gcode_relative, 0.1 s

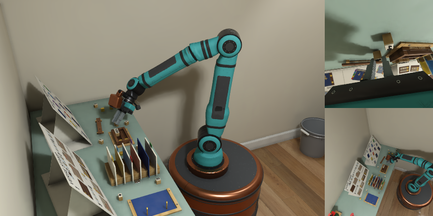R 572 -169 34, 68 27 -68, -37 93 0, 19. Camera 983 1247 960, -38 -78 -50, -90 44 -1

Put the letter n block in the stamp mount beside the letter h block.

G91 G1 X2.2 Y8.9 Z15.2 A0.0 B0.0 C5.6 S0.0
